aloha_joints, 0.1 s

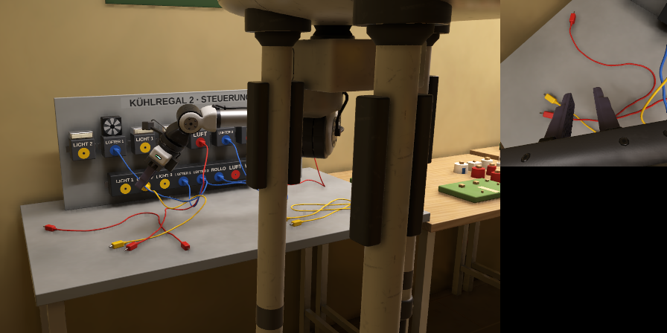R joints 47 87 -91 122 73 -55 23, 715 214 149, 34 51 -79, 83 -56 -1, 28. Torso joints 685. Base. Camera -566 554 508, 86 -45 -24, -46 -89 0
[0.817, 1.511, -1.591, 2.123, 1.273, -0.964, 0.401, 0.25, 0.685, 0.000, 0.000, 0.000]

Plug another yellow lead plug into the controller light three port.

[1.004, 1.495, -1.588, 2.205, 1.386, -0.926, 0.192, 0.25, 0.684, 0.000, 0.000, 0.000]
